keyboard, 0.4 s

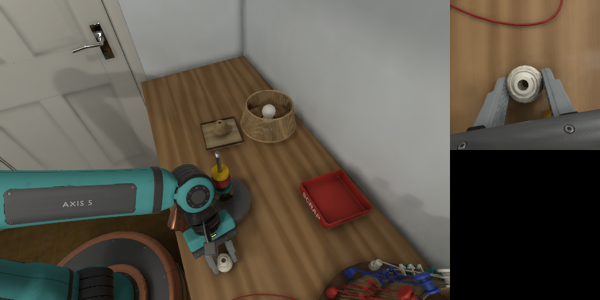R -48 612 166, 24 89 -40, -87 1 -50, 41. Camera 1441, -6 76 65, 100 7 0

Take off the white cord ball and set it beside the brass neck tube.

> f4 x5
